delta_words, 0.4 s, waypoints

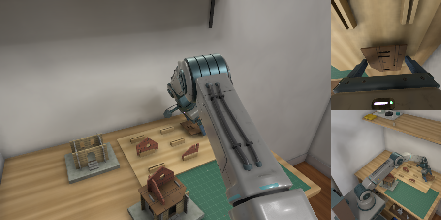R 139 564 820, 39 90 20, -46 0 89, 110. Base. Camera 592, 0 51 86, 100 -1 0

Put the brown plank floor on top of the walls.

R right 0 close 28 B500500500
